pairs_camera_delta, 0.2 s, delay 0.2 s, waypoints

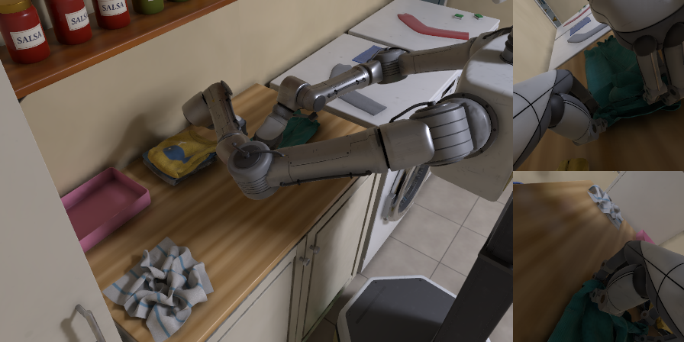R 26 -32 1359, -17 73 66, -60 45 -66, 0, tips 19 50 131, 26 62 136, 6 60 135, -11 54 132. L -60 -78 1410, 11 73 67, -62 58 -53, 0, tips 18 -49 131, 20 -65 135, 6 -62 135, -11 -58 131. Base. Camera 915, 0 -75 -67

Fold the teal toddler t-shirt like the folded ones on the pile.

R: position x=+5 y=-18 z=-10 rotation rx=+0.3 ry=+0.5 rz=-0.5 thumb thumb_x=+3 thumb_y=+28 thumb_z=-15 index index_x=-5 index_y=-24 index_z=-11 middle middle_x=-1 middle_y=-11 middle_z=-5 ring ring_x=+0 ring_y=+0 ring_z=+0 | L: position x=+5 y=-18 z=-10 rotation rx=+0.5 ry=+0.8 rz=-0.4 thumb thumb_x=+3 thumb_y=-28 thumb_z=-15 index index_x=+2 index_y=+23 index_z=-10 middle middle_x=+0 middle_y=+9 middle_z=-5 ring ring_x=+0 ring_y=+0 ring_z=+0 | base forward=+0 left=+0 turn_left=+0.0
